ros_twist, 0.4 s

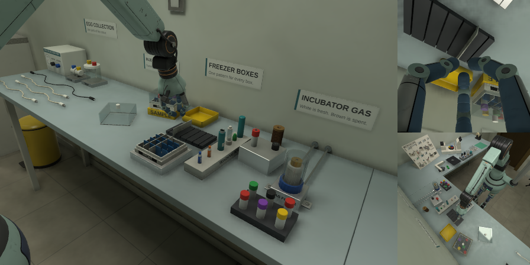R 605 63 98, 31 1 -95, -4 100 0, 15, tips 0 -16 147, 13 8 147, -13 8 146. Base. Camera -2 -529 469, 68 56 -47, 65 -76 4

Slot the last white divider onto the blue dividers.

twist: {linear: {x: 0.022, y: 0.010, z: -0.028}, angular: {x: 0.00, y: 0.01, z: 0.00}}
gripper: {position: 0.016}
thumb: {thumb_x: 0.000, thumb_y: 0.000, thumb_z: 0.000}
index: {index_x: 0.000, index_y: 0.000, index_z: 0.000}
middle: {middle_x: 0.000, middle_y: 0.000, middle_z: 0.000}
cmd_vel: {linear: {x: 0.000, y: 0.000}, angular: {z: 0.000}}
